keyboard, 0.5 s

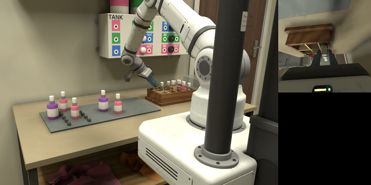R 88 291 1251, 62 70 36, -50 0 87, 26. Base. Camera 382, 0 26 96, 100 -2 0

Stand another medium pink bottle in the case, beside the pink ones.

> a4 r35 s5 k1 z6
